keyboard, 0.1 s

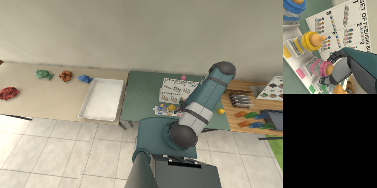R 414 906 322, 43 89 -16, 1 17 98, 59, tips 16 10 125, 24 83 125, 6 84 125. Base. Camera 1037, 0 88 47, 100 0 0

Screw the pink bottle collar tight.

-
